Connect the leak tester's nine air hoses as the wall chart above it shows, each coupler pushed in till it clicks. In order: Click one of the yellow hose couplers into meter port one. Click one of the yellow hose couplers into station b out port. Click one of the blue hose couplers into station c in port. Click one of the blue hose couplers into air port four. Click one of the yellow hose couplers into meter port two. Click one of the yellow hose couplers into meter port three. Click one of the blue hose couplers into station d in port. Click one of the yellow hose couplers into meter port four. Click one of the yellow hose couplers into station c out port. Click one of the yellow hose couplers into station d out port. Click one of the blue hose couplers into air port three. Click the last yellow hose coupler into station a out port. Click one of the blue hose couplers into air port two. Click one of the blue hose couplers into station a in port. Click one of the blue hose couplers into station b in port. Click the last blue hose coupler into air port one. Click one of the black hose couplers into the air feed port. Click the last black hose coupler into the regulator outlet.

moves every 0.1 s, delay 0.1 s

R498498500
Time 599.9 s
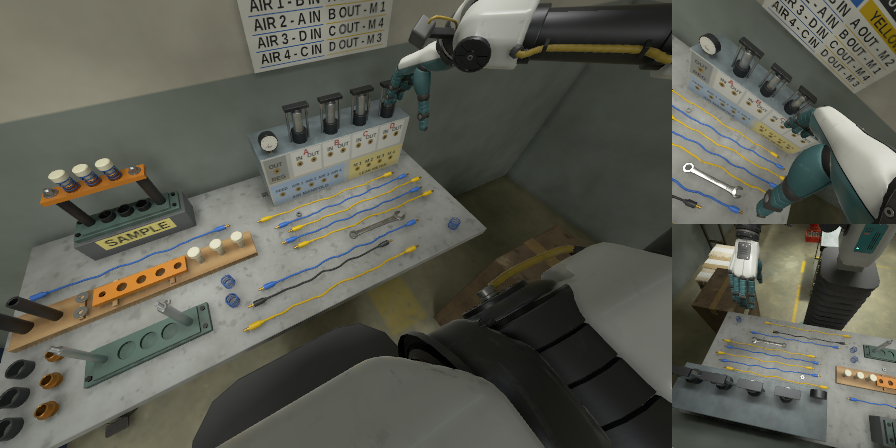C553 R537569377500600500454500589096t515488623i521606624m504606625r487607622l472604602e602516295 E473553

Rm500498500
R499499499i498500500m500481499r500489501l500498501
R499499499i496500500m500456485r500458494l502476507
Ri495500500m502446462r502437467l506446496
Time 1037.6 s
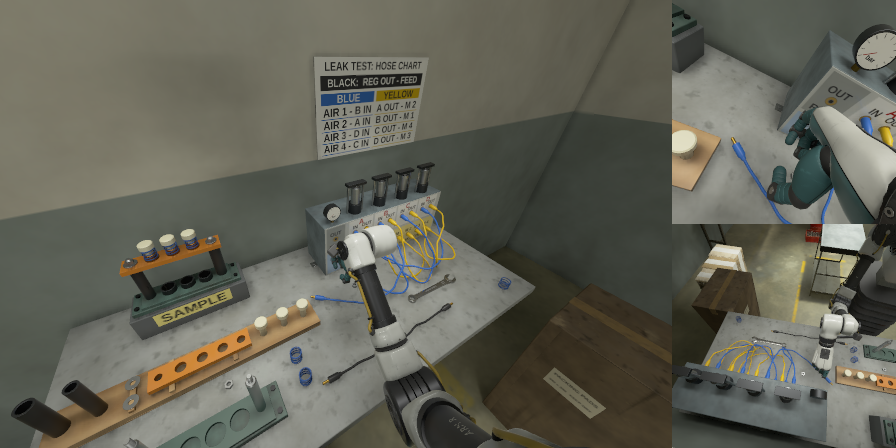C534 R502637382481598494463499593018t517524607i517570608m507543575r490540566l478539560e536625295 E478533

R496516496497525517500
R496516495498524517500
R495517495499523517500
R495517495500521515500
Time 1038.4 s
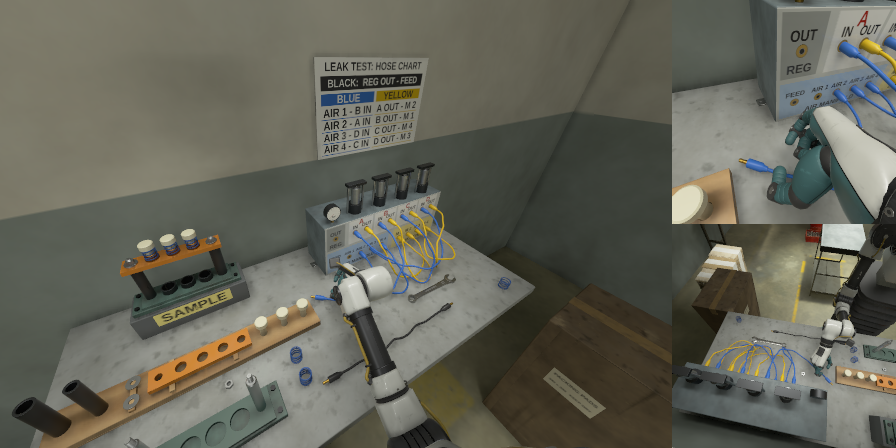C534 R498649381447584509516500599018t517524607i517570608m507543575r490540566l478539560e536634277 E478533

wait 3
R499499499
R498499500
hold
R499498499
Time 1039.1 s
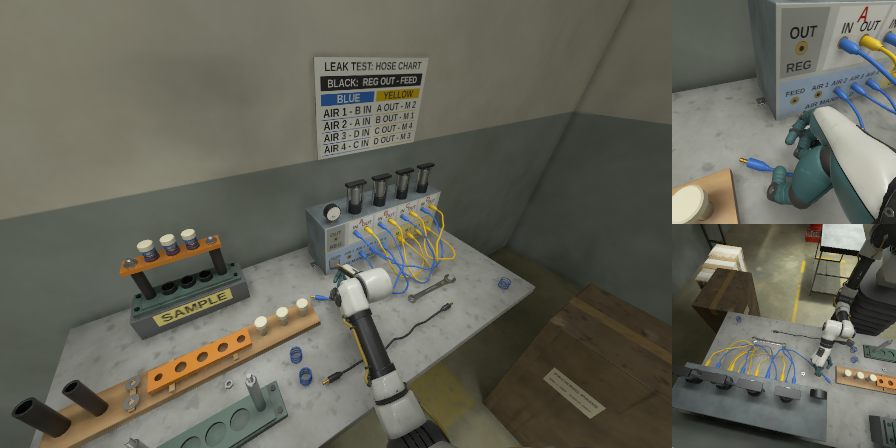C534 R497650381446584509517500599018t517524607i517570608m507543575r490540566l478539560e536635277 E478533

hold
hold
R495504499
R489511500
R484518501
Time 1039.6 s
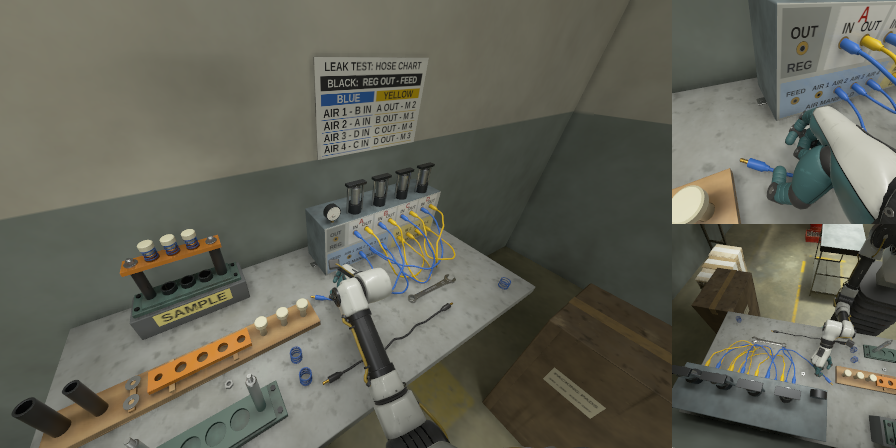C534 R497650381446584509517500599018t517524607i517570608m507543575r490540566l478539560e535635277 E478533

R481522502500499500500
R481524502
R484523501
R490518500
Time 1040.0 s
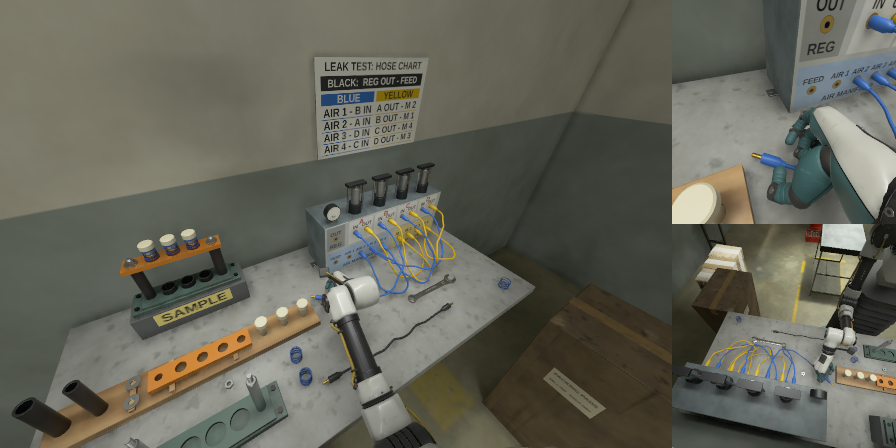C534 R490660382446584508516500599018t517524607i517570608m507543575r490540566l478539560e529634276 E478533

R495512499
R499505499
R500501499
hold
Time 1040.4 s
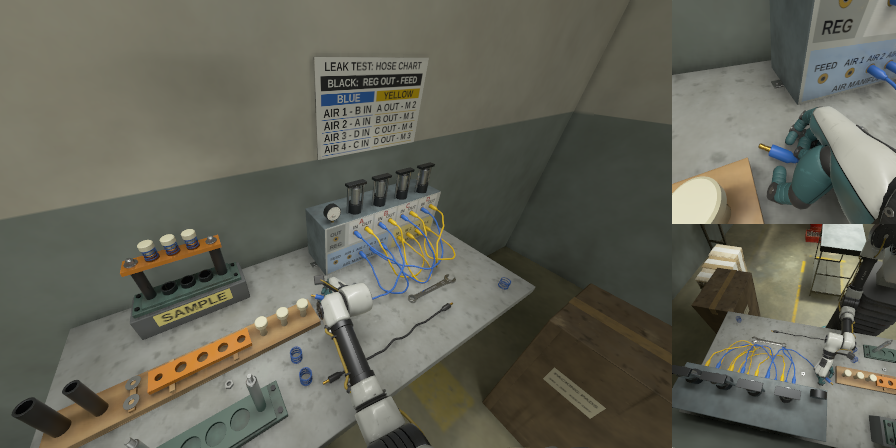C534 R487665382446584509516500599019t517524607i517570608m507543574r490540566l478539559e527634275 E478533

Rt500505500i500495500
hold
Ri500495500
Ri501495500
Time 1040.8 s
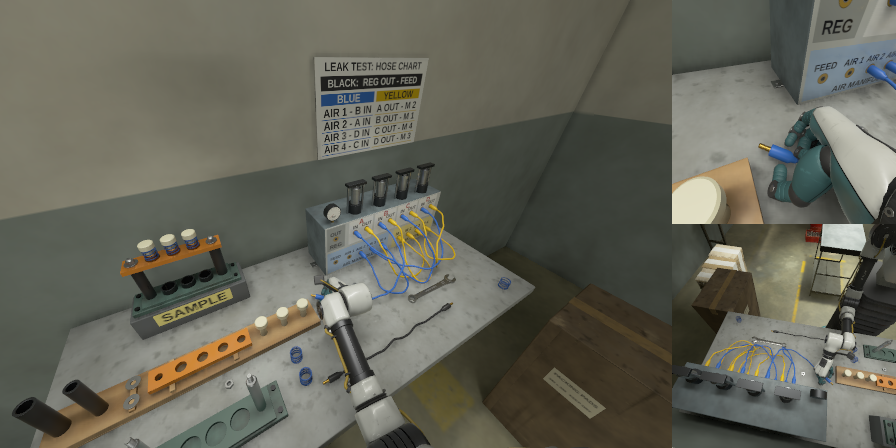C534 R488665382446584509516500599013t517527607i517567608m507543574r490540566l478539559e527634276 E478533

Rt500501500i501495500
Rt500502500i501495500
Rt500503500i500495500
Rt500504500i500495500
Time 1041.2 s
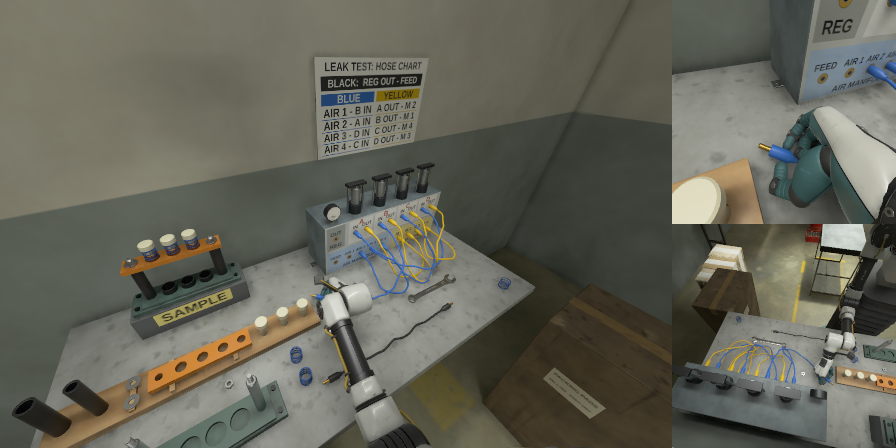C534 R488665382446584509516500599008t517529607i518561608m507543574r490540566l478539559e527634276 E478533

Rt500502500i500499500
Rt501510495i502490494m500500499r500500499l500501499
Rt502520488i504481486m500500497r500500497l501500497
Rt504526482i506475481l501501497
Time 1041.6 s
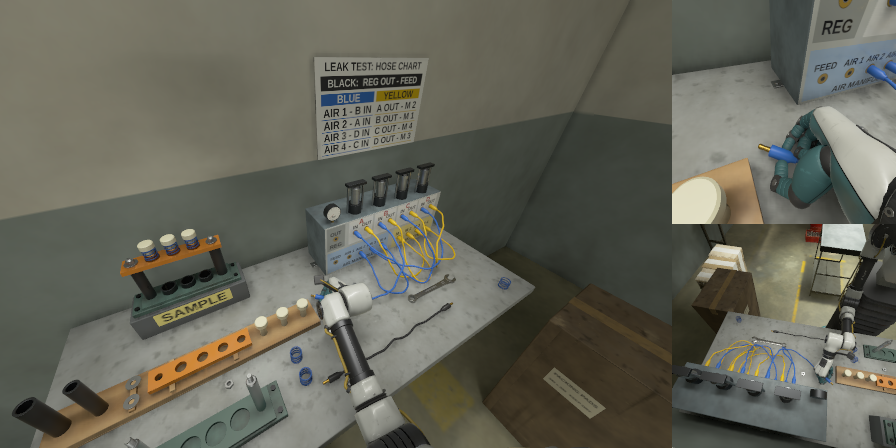C534 R487665382446584509516500599004t517532607i518558608m507543574r490540566l478539559e527634276 E478533

Rm500500497r500500497
Rt503525484m500500497r500500497l501501498
Rt503525484m500500497l500500498
Rm500500497r500500497l500500498
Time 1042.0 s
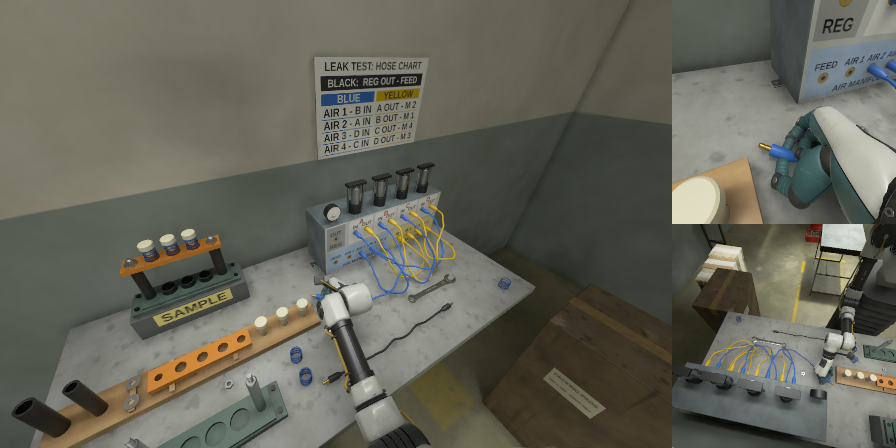C534 R488666382446584509516500599002t518534605i519558607m507544570r490540562l479540556e527634275 E478533

hold
Ri506475482m500500497r500501497l500501498
R499496499
R500491499m500500497r500501498l500501498
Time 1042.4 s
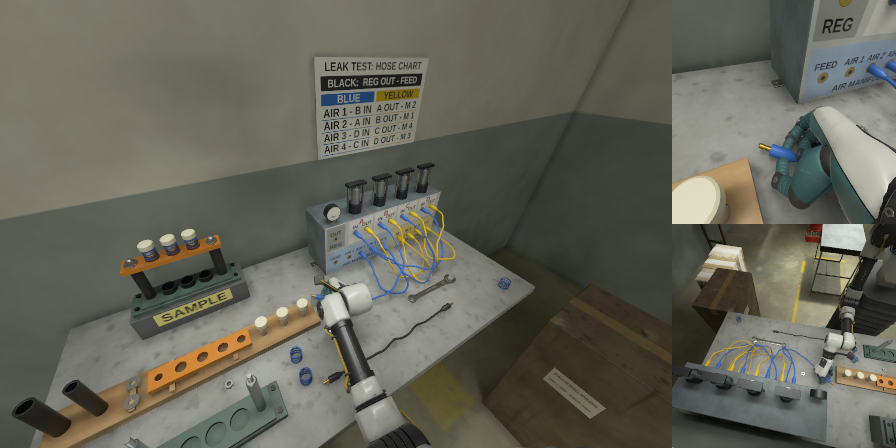C534 R488666382446584509516500599002t518534606i518558608m507544566r490541558l478541553e527634275 E478533

R501481500500501500500
R503472500500503499500
R507461501499508498500t504525483i506474481m500501499r500501499l500501499
R511453502498513498500
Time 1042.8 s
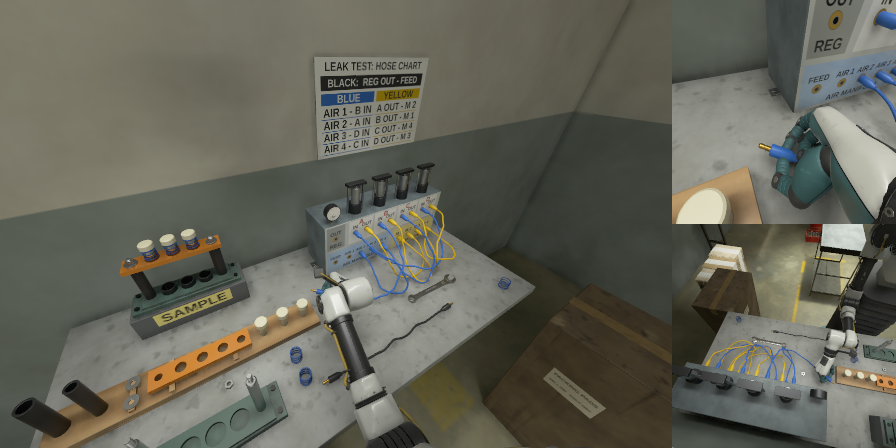C534 R489658382447584510519500598001t517535606i518558608m507544563r490541557l478541552e527634276 E478533

R515448504498516499500
R518447505497519499500r499501499
R524449507498522498500
R528453508499525497500
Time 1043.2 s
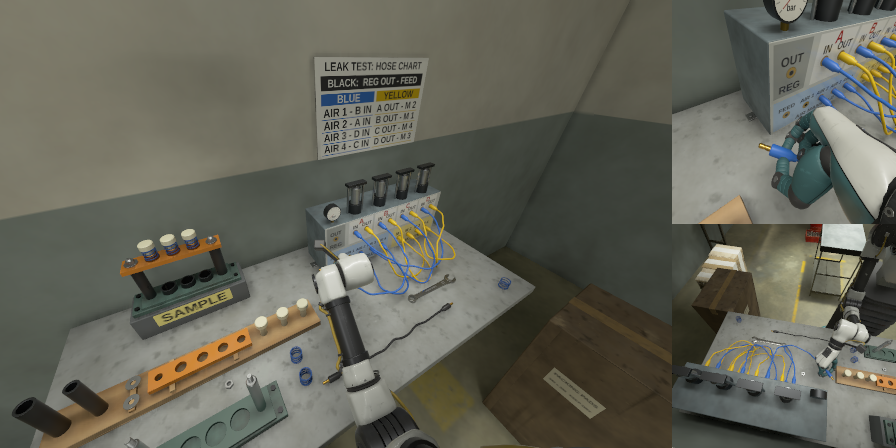C534 R496638385452586519542503591002t518535606i518558608m507545563r490542556l478542551e523631280 E478533

R531459509500527497500
R532462509501528497500
R532469509502528496500
R529478510503527496500
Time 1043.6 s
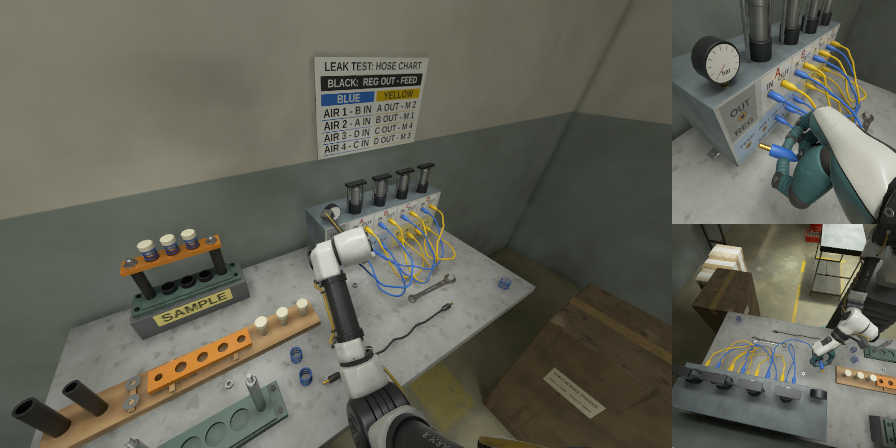C534 R509622390465587535572500569002t518535606i518558608m507545563r489543556l478542551e519626288 E478533

R521496510503521496500
R512513509502514497500
R503530508
R497540508
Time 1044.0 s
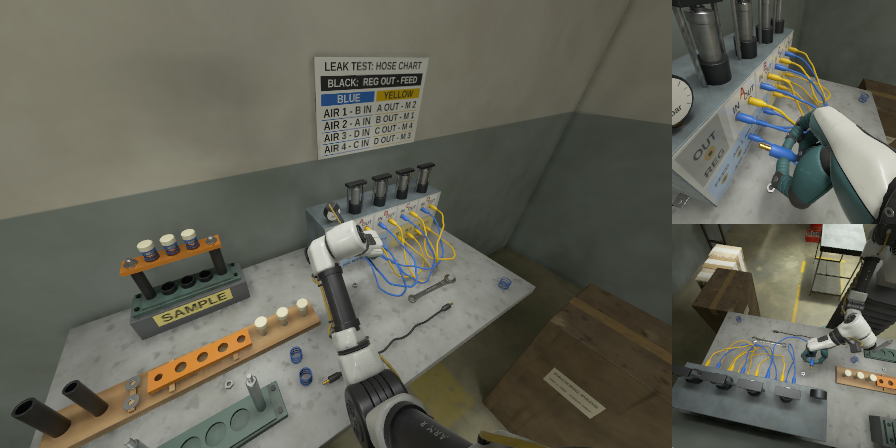C534 R517623394480587545587495548002t518535606i518558608m507545563r489543556l478542551e518624292 E478533

R494545509
R494545509
R498541511
R502537514
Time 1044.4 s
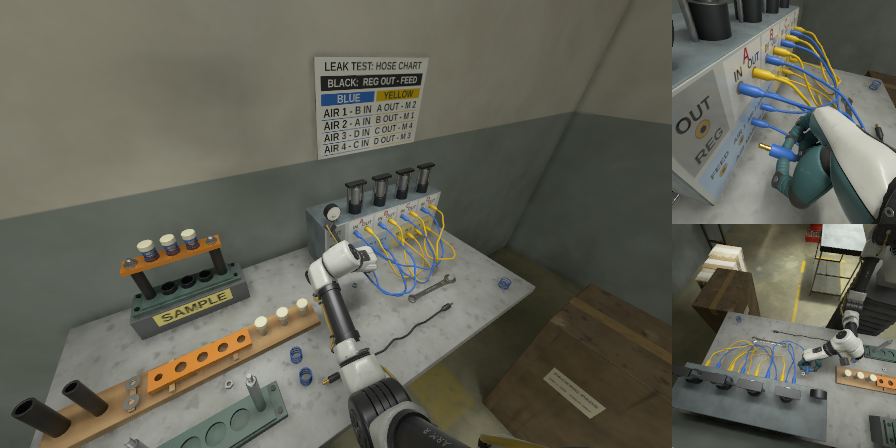C534 R515642398480587545588495548002t518535606i518558608m507545563r489543556l478542551e520626290 E478533

R507529517
R510522519
R507514518
R502509516
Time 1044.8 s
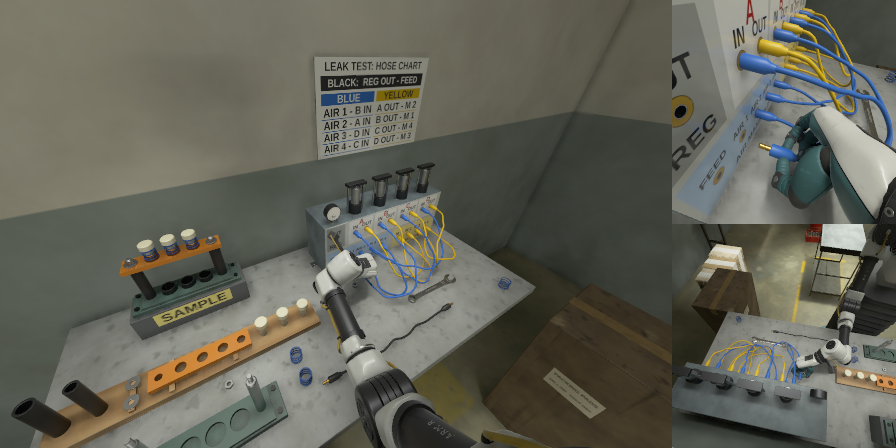C534 R518654406480587545588495548002t518535606i518558608m507545563r489543556l478542551e523624293 E478533

R498504511
R497501507
hold
hold
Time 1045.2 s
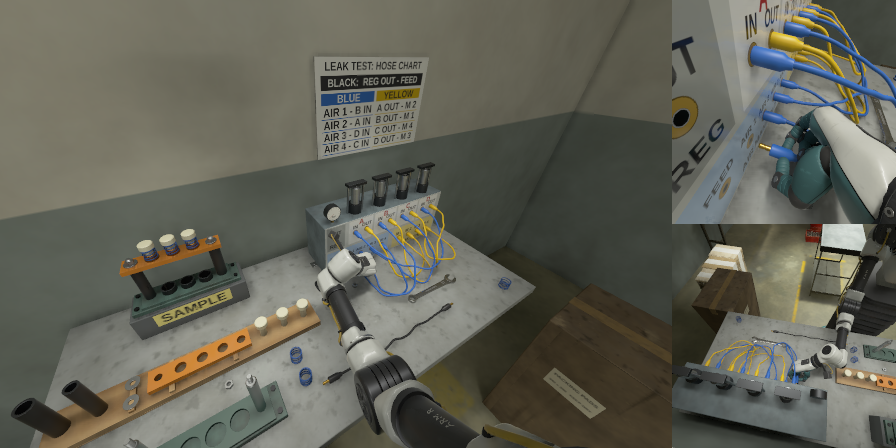C534 R518656410480587545587495548002t518535606i518558608m507545563r489543556l478542551e523621297 E478533

hold
R498498502
R496498506
R495497508
R495497507
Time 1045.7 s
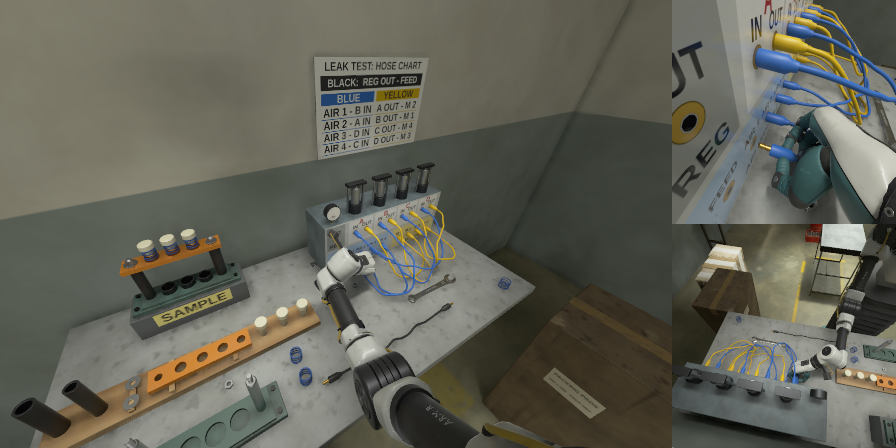C534 R517656412480587545588495548002t518535606i518558608m507545563r489543556l478542551e522620299 E478533

R495494505
R496493503500501500500
R497493502
hold
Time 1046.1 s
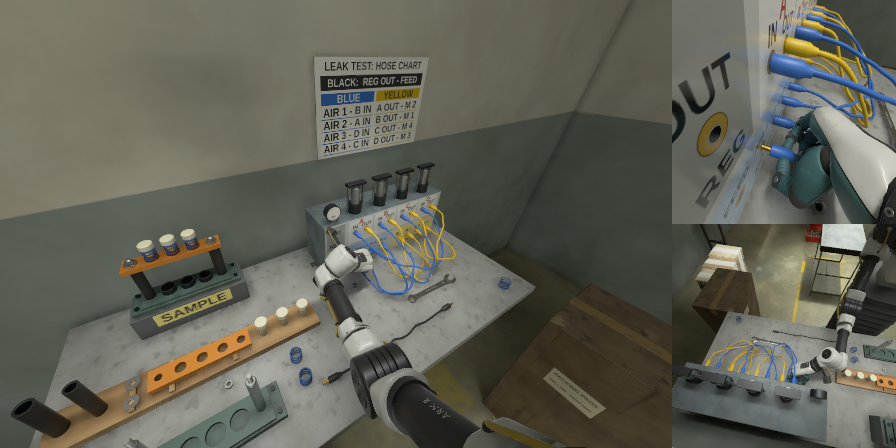C534 R516656414480587545588495548002t517535606i518558608m507545563r489543556l478542551e520617302 E478533

hold
R496494502503499501500
R494493503505499502500
R492493506
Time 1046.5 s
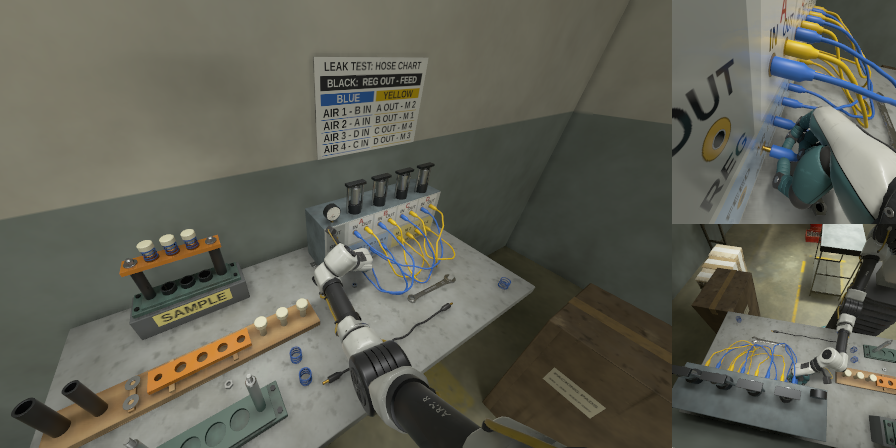C534 R516655415480587546588495547002t517535606i518558608m507545563r489543556l478542551e520617302 E478533

R490494507502500501500
R488494509
R487494511
R488494510
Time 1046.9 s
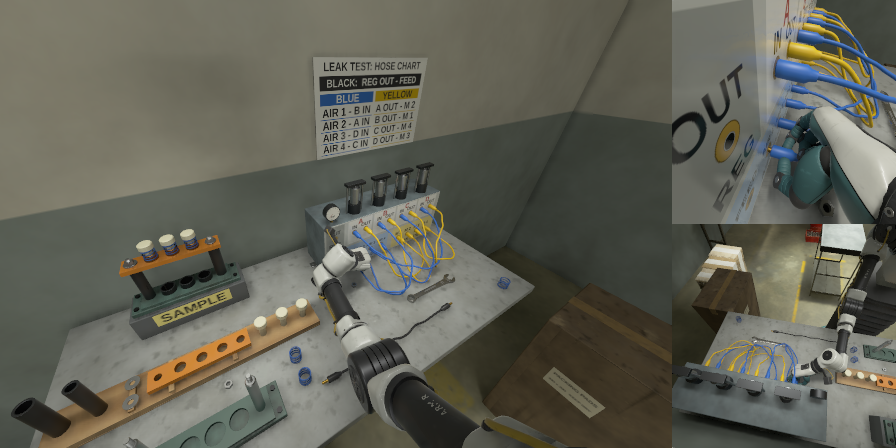C534 R513655417479585548588495547002t516535605i518559609m507545563r489543556l478542551e519615304 E478533

R490495506
R489495506
R489496506
hold
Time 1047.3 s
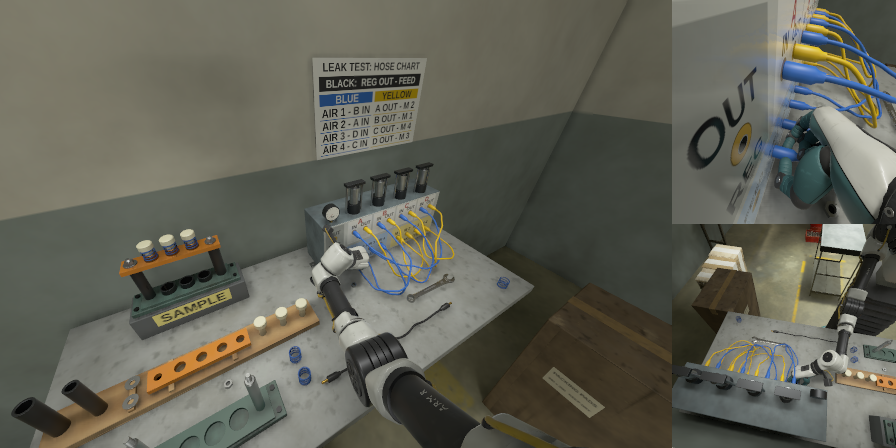C534 R512655418480585548588495547001t515536605i518559609m507545563r489543556l478542551e517614305 E478533

hold
R493496503
R496497500
R500497497501499500500
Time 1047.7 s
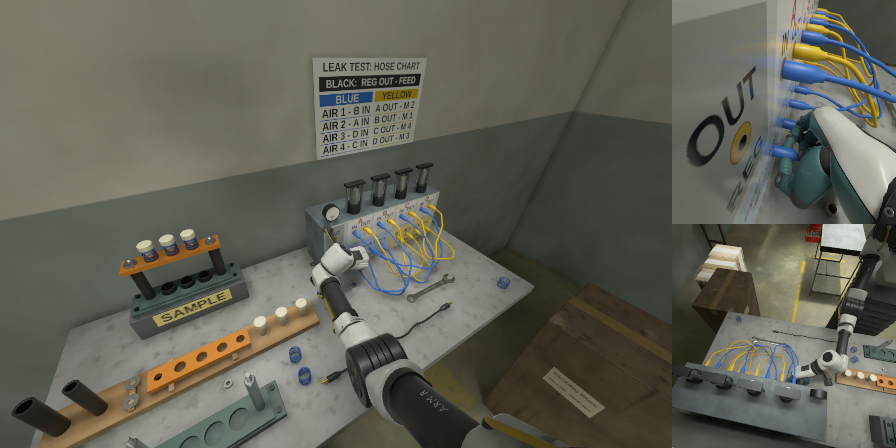C534 R513655418479585549588495547001t515536605i518560609m507545563r489543556l478542551e518614305 E478533

R502498495
R502498495
hold
hold
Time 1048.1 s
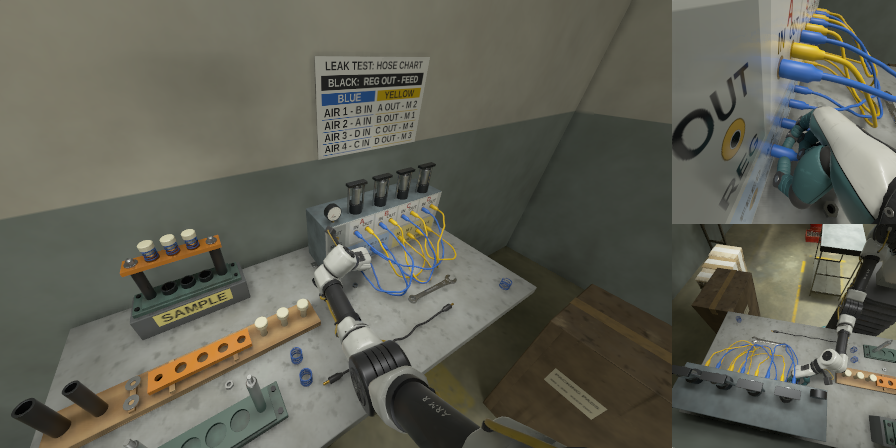C534 R514655416479585549588495547001t517536605i518559609m507545563r489543556l478542551e520616302 E478533

hold
Rt504522487i506475482m500500501r500500501l501499501
Rt502512494i503486491m500499505r500500503l500500502
Rt501498500i500501498m499501507r501498508l501497505
Rt500492502i499507499m499499509r500499506l501497506
Rt500492502i499508498m500498505l501498506
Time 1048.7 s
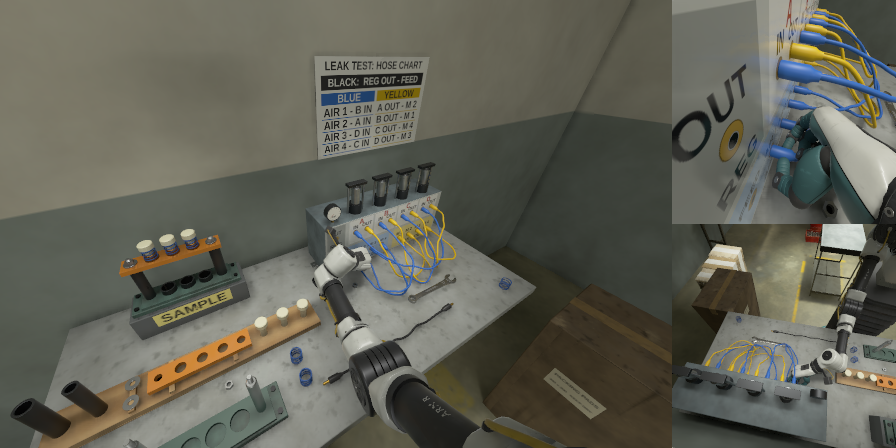C534 R514655416479585549588495548003t517534606i518560609m507544567r490542559l478541553e520617302 E478533

Rt500494501i499506499m500499504r500500503
Rt500499499i500502500r500500504
Ri500499501
Rm500501501r500499503
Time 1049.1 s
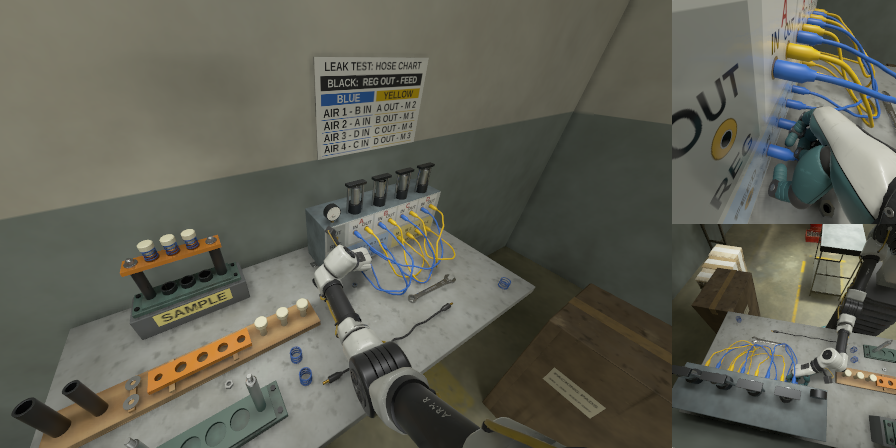C534 R515655416479585549588495547014t517527607i517568607m506543574r490541565l479539559e520617302 E478533

Ri500499500
Rr500499502
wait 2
R499496498
R498492495r500501500
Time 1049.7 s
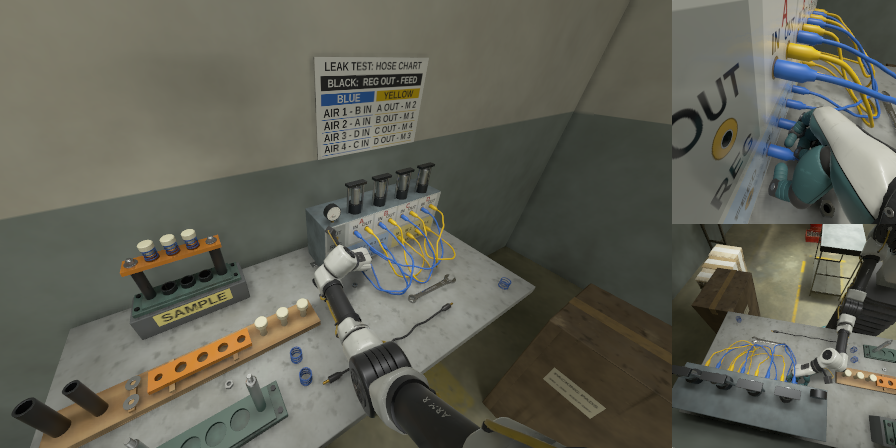C534 R515655416479585549588495547013t517528606i517566608m506544574r490539568l479539559e520617302 E478533

R496486490
R493481485t500496500i500504500r500500499
R491477479r500500498
R491473475
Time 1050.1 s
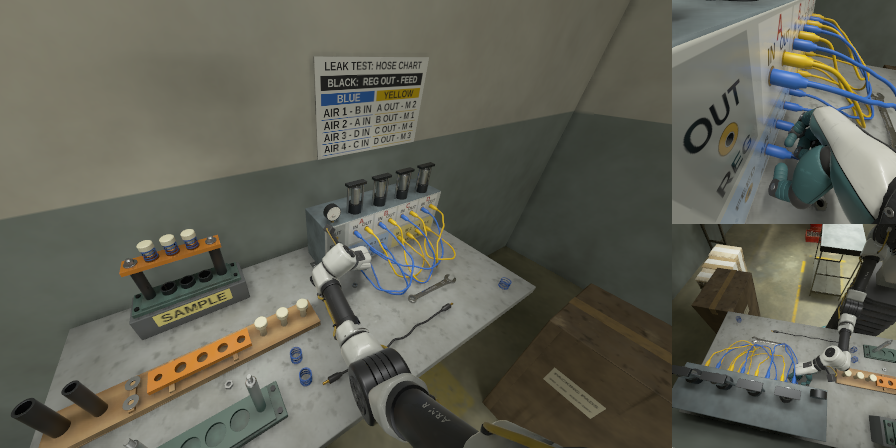C534 R513651413479584549588495547014t517527606i517567608m506544574r490540568l479539559e520619299 E478533

R496466473500497500500
R502459474500493500500
R504452476500486500500
R503448478499480501500
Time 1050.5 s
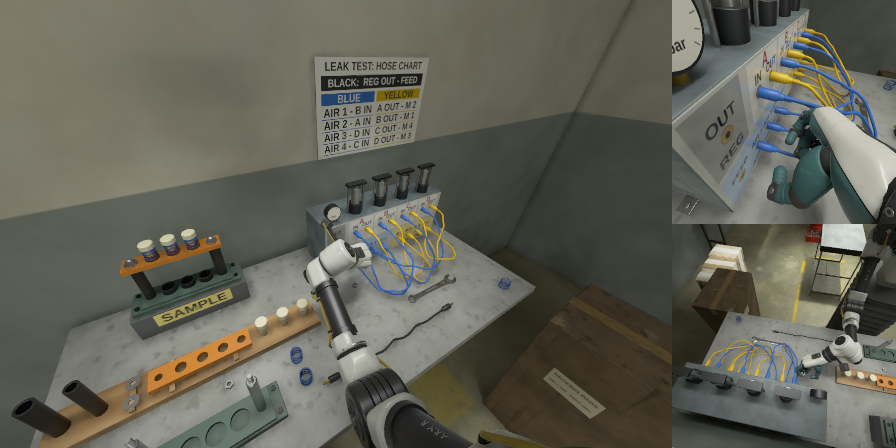C534 R512638403477584548586495551019t517524606i517570608m506544574r490540566l479539559e519624292 E478533

R502452476499475501500
R500462471499473501500
R498481461500472500500
R497497452500472500500
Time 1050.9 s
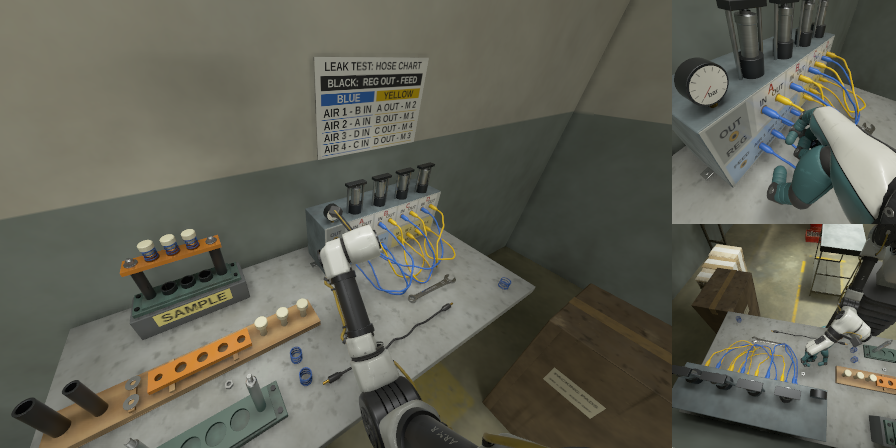C534 R512621393462584538566496575019t517524606i517570608m506544574r490540566l479539559e526627290 E478533

R497510447499472501500
R498515446499472501500
R498520446499472501500
R497522447499472501500
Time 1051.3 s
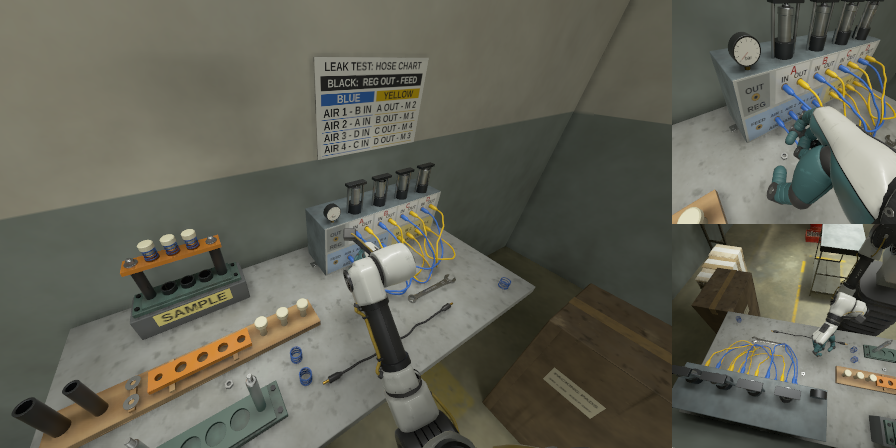C534 R511623373450584520533496594019t517524606i517570608m506544574r490540566l479539559e543634279 E478533

R496523447498472500500
R496523447498472500500
R496524448498472501500
R496526449498473501500
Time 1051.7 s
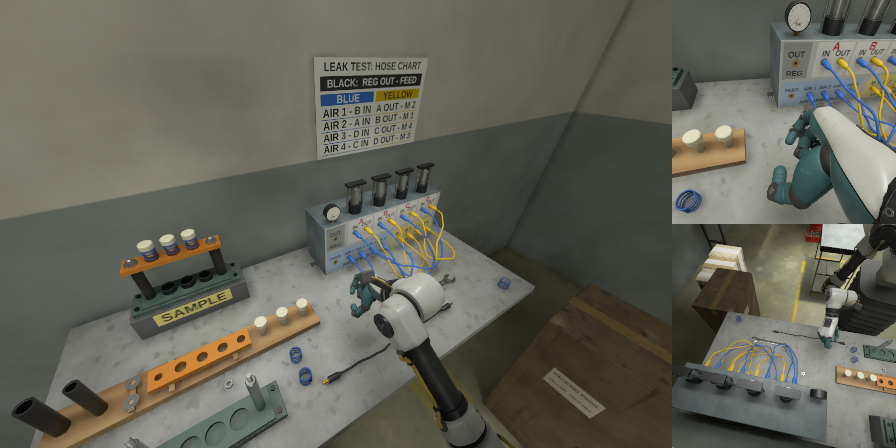C534 R510632351447585499495498600019t517524606i517570608m506544574r490540566l479539559e568633264 E478533

R497530455498475501500
R497532462498479501500
R497529473499486500500
R498522484499493500500
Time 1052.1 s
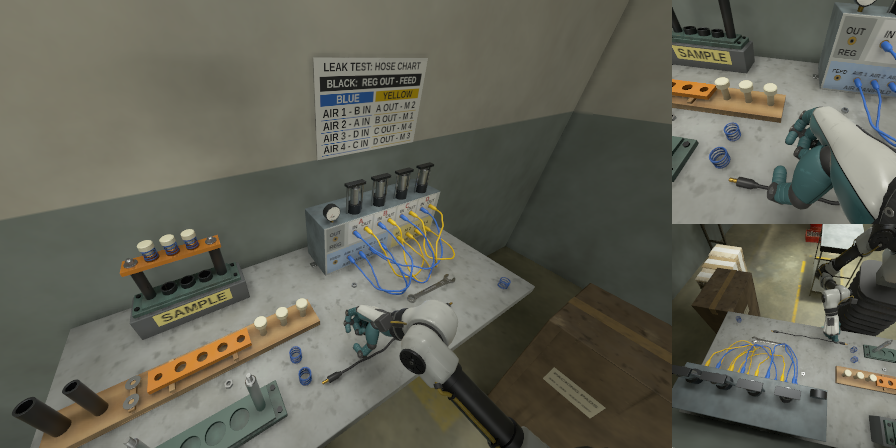C534 R509644332450584479461499592019t517524606i517570608m506544574r490540566l479539559e587625255 E478533

R498511493500497500500
R499504498
hold
hold
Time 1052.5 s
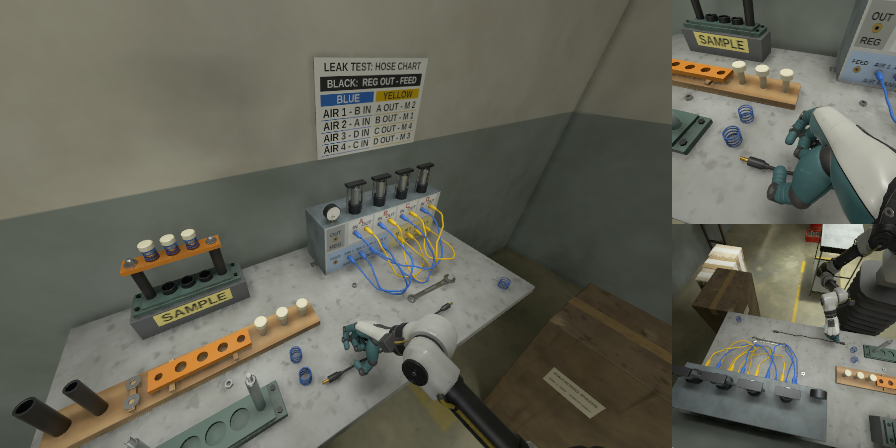C534 R509649327452584476455499589019t517524606i517570608m506544574r490540566l479539559e587625251 E478533

hold
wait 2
R498500501
hold
hold
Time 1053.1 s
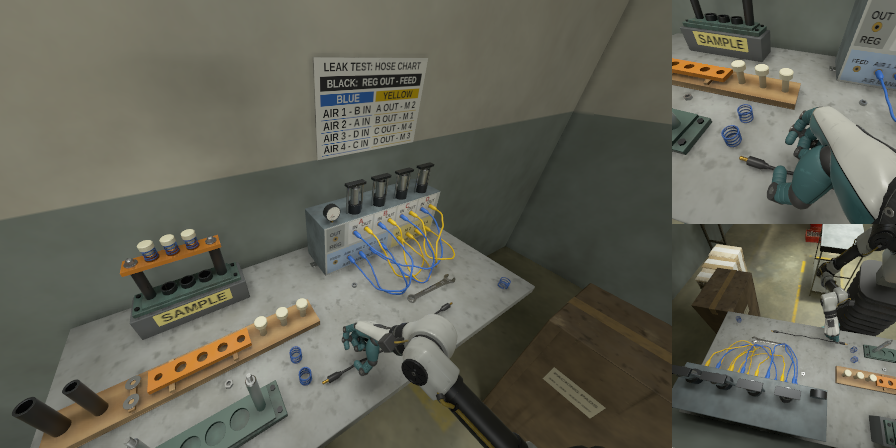C534 R509650327452584476455500589019t517524606i517570608m506544574r490540566l479539559e587625251 E478533

hold
R494505498
R489512496
R483519494
